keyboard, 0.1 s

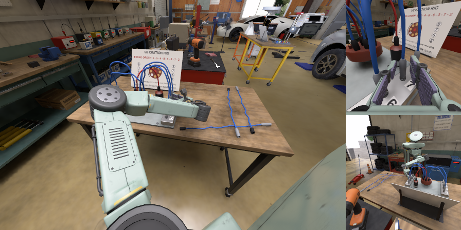R -5 396 599, -54 24 81, 83 -1 55, 33. Base. Head -29 41. Camera 1351, 0 66 75, 100 0 0

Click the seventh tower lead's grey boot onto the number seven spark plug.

> d1 r1 s1
